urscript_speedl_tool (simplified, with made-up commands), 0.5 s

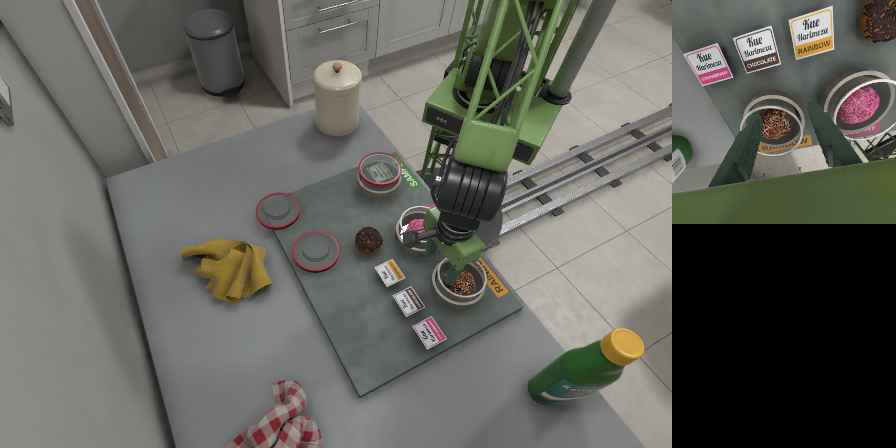R 205 747 420, 0 100 0, -46 0 89, 58. Camera 834, 0 82 57, 100 0 0

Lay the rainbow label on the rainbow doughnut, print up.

speedl(in_tool([0.134, 0.101, 0.063, 0.00, -0.01, 0.02]), a=5)
rq_move(112)
